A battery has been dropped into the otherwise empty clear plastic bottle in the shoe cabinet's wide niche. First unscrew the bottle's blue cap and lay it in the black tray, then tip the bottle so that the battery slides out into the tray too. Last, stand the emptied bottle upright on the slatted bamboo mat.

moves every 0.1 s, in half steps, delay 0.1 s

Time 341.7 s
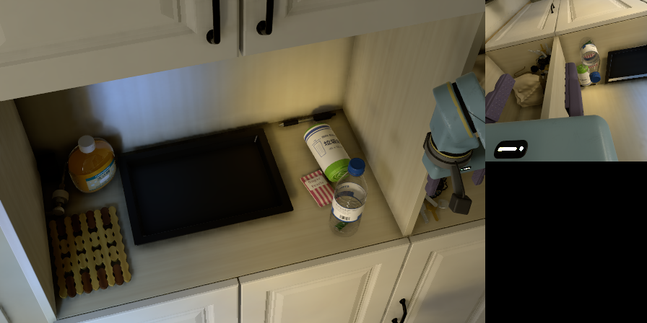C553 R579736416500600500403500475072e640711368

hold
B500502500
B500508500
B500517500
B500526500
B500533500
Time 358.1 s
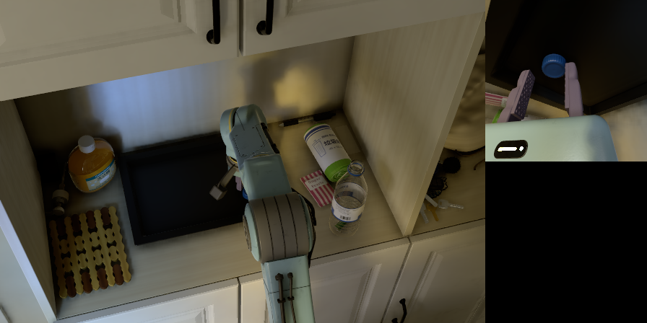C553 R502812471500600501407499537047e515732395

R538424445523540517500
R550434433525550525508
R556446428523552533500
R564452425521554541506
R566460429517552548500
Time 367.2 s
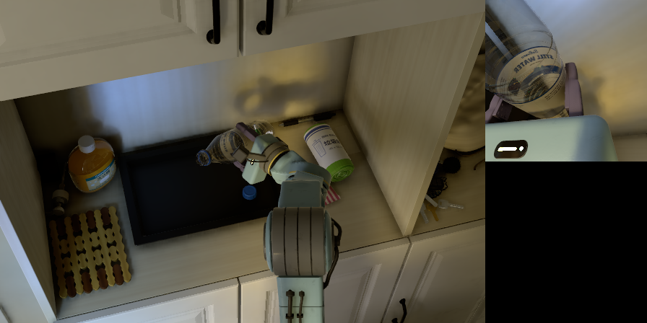C553 R499780488436505577523406525061e521725385

R491518533555510446500
R487506505548506455500
R487498489539502462500
R485496485529502470500
R484492484525500475500
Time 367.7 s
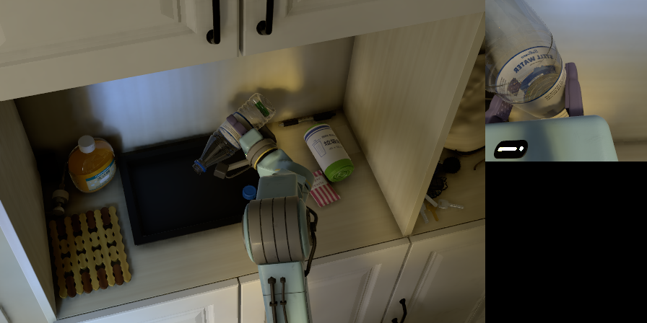C553 R495783494441495580477405478061e514731393

R482488480525500475500
R482484480525500475500
R479480479525500475500
R480482481521500479500
R485488485515500485500
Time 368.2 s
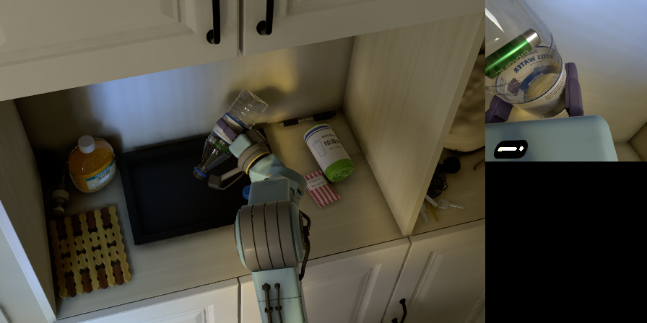C553 R489779489439492579456421457061e511729389

R493494492508500493500
R499496498503500498500
hold
hold
R503494496491498512500
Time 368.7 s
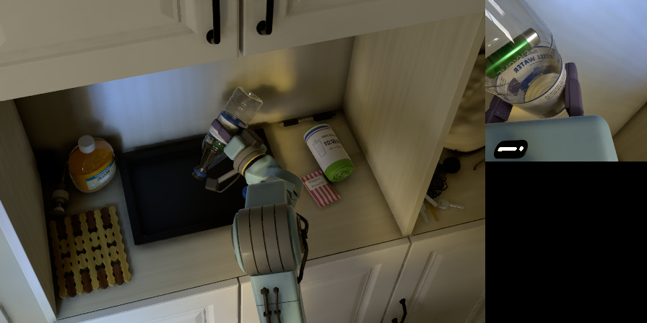C553 R487778487438490578450428452061e510728387

R505484493480492530500
R509466488472486552500
R515454485469480568500
R518444483475478578500
R521440484484482582500
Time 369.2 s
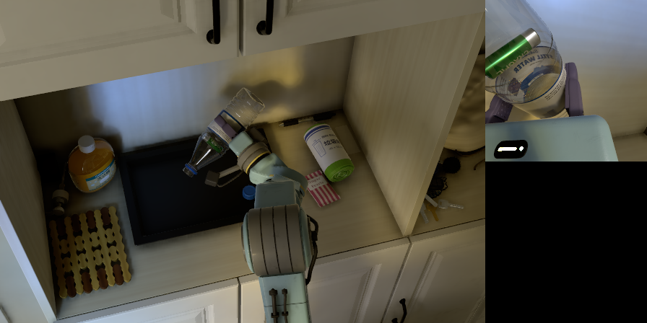C553 R489771485436482575484408465061e515726385

R521442484492490580500
R523444483498496579500
R523446483503502576500
R519452485505506571500
R514464488505508554500
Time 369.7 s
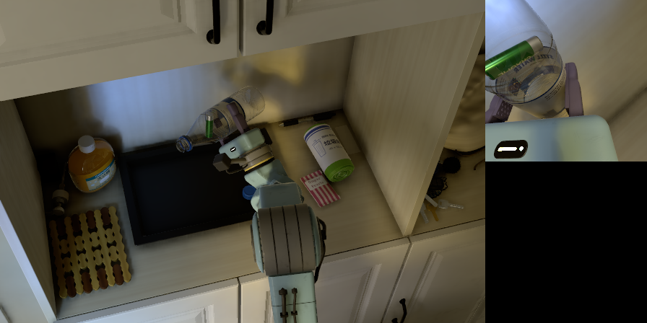C553 R495755480458445572555421471061e517726385

R509476491503508535500
R504488495503504517500
hold
hold
R502510512497500490500
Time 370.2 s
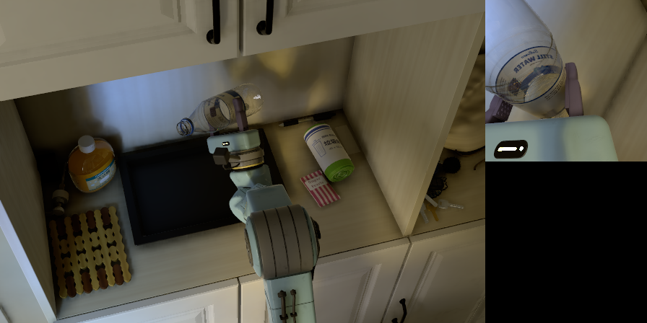C553 R497750478479433571574441466061e515725384

R505522525493498479500
R509544545486494462500
R508560560481492446500
R509574566478494437500
R505584559477496430500
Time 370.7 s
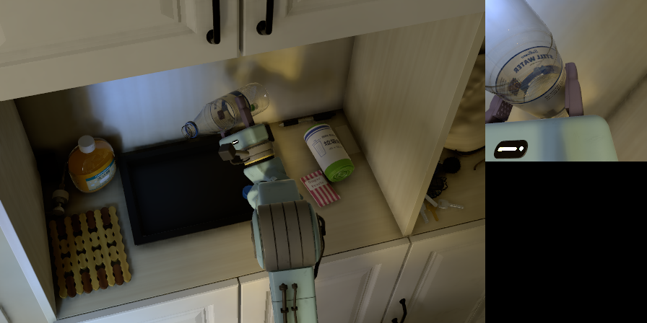C553 R499758487461448576556421475061e518728389

R496590539481500426500
R486588519489502426500
R478568501503504432500
R478542489517504440500
R480520484524504452500
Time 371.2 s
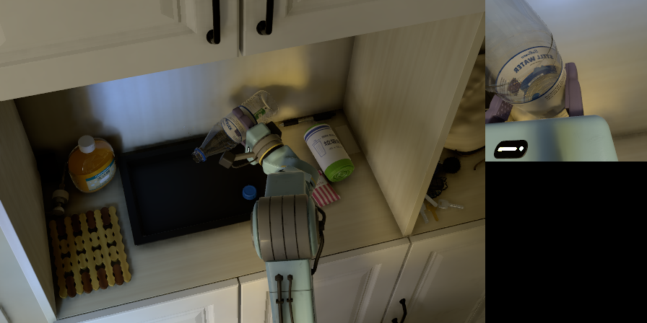C553 R497780496441490580496401485061e517731394

R479502482524502466500
R480492481526502472500
R480488481525500475500
R479482479525500475500
R478480478525500475500
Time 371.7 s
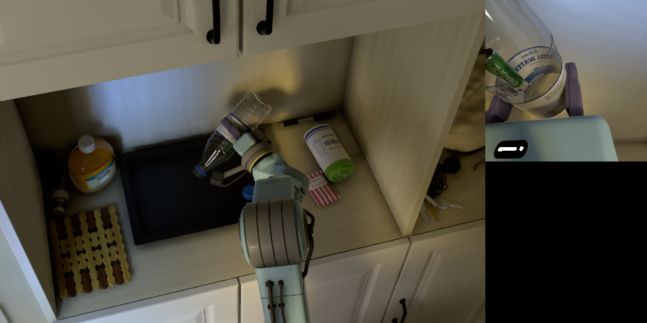C553 R492781491440493580463414464061e513730390

R482482480521500479500
R483486486516500484500
hold
R498498497503500498500
hold
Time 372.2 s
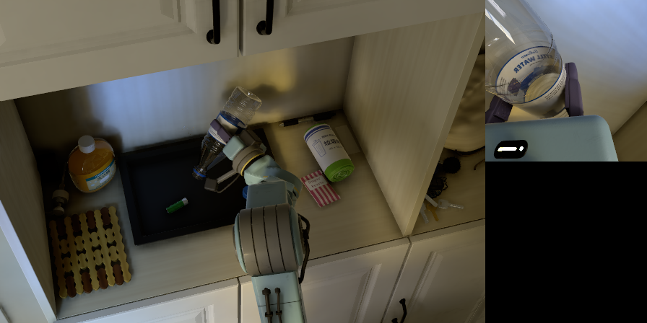C553 R487777487439490578449429451061e511727386

hold
hold
hold
hold
hold
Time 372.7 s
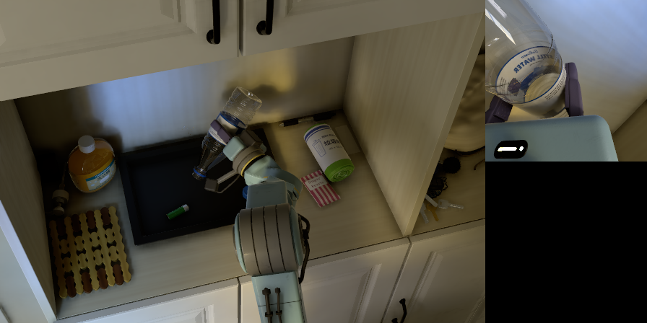C553 R487777487438490578449429451061e511727386

hold
R489496492490498508500
R477490483480496518500
R456482467465492536500
R442478457451490548500
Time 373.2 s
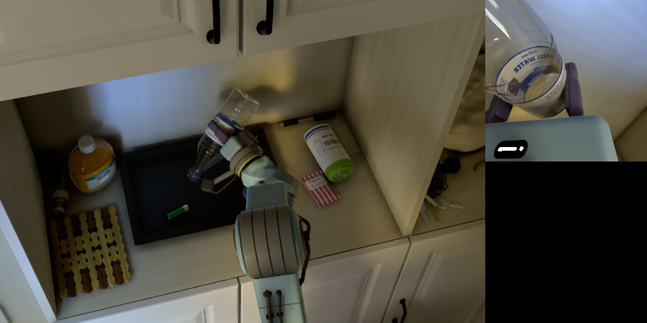C553 R485777485438492578455423456061e511726384

R433478450442490553500
R431480449438488553500
R427486451434488555500
R427492451433488553500
R425496448432488551500
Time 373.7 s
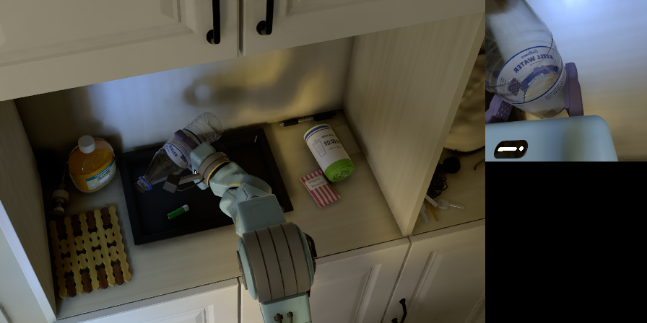C553 R467771473433501574502400503061e513720372

R425500448432488551500
R423508449432490550500
R421514448431490548500
R418520443430490546500
R418530443431490545500
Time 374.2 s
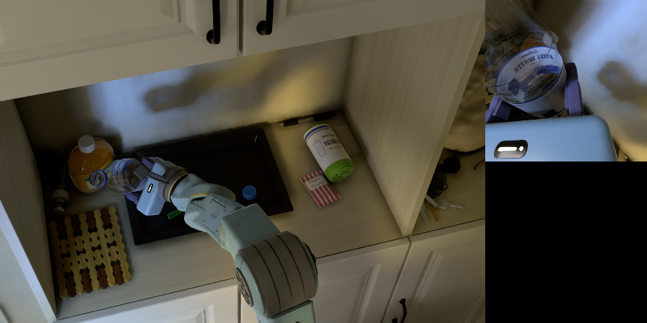C553 R446773459424511564542433561061e512718367

R418544443434490541500
R424554446442492535500
R441564455455494525500
R457568469470494517500
R481556486486496508500
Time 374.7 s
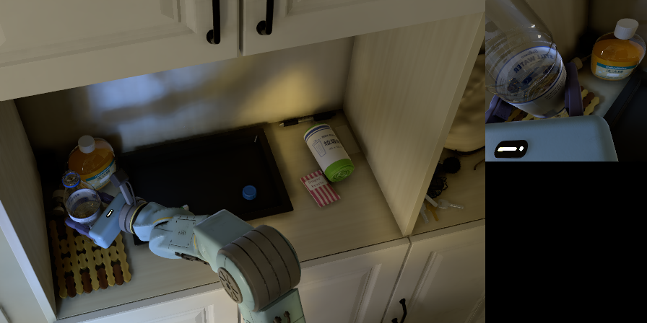C553 R425785445415514551550493586061e505721372

R495540496
R502526499
R500518500
hold
R500504500500500500500
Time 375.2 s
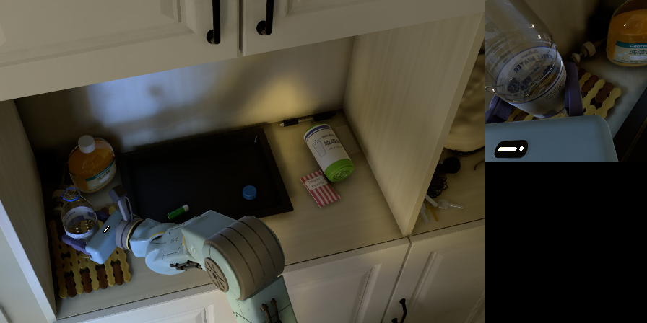C553 R423795443414514549549500587061e501725377

hold
hold
R498504501500500500511
hold
R500502500
hold
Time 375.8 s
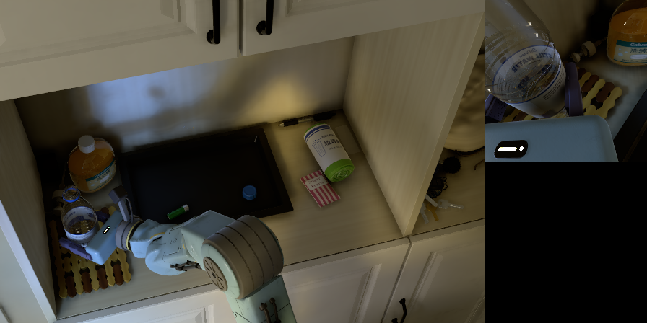C553 R423796443414514548549500587072e501725378

hold
R500500504
R503500505
R512498500
R520494491
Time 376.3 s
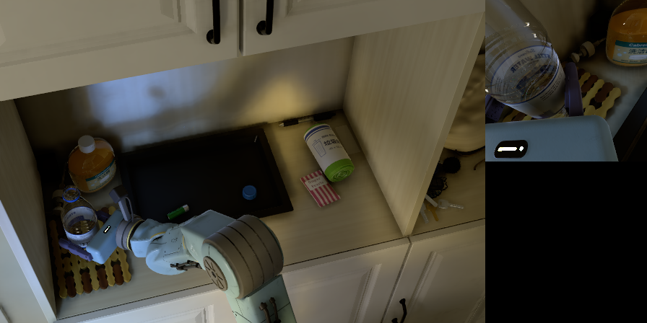C553 R423796443414514549549500587072e501726378

R533486481
R545480475
R554472470
R560464469
R562456468
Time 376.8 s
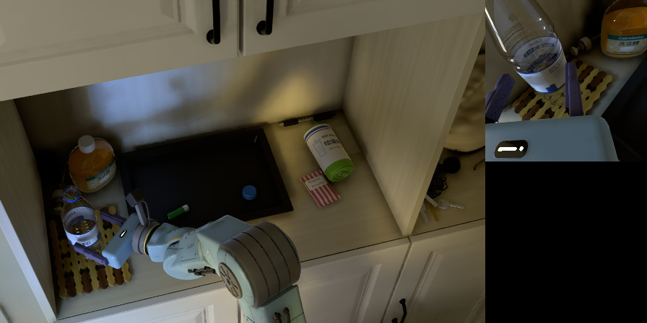C553 R433791438414514549549500587072e508720371

R559452467
R544462473
R530476483
R513488495
R503496498
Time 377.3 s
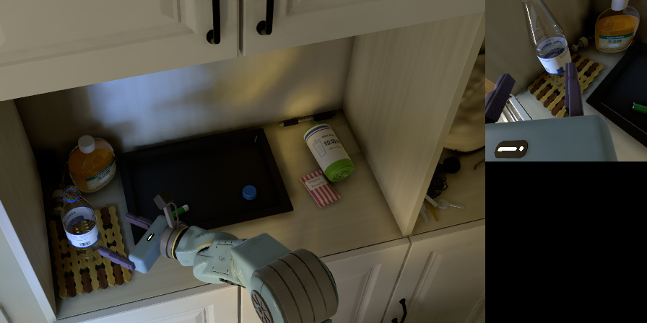C553 R446781430414514549549500587072e518714357

hold
hold
hold
hold
hold
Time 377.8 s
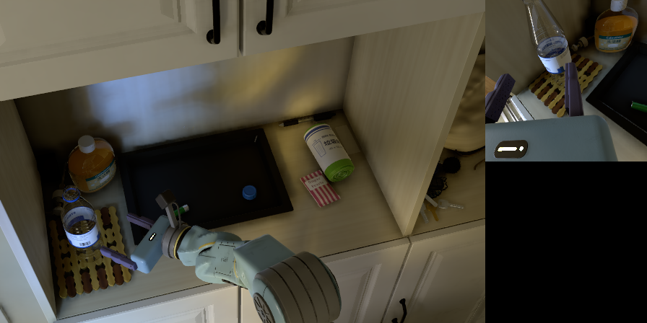C553 R447781430414514549549500587072e519714356

hold
hold
hold
hold
hold
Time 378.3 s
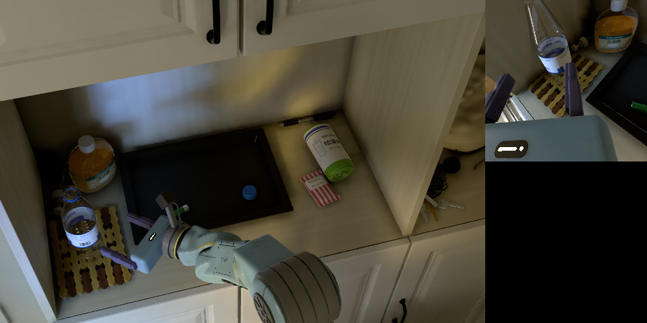C553 R447781430414514549549500587072e519714356

done
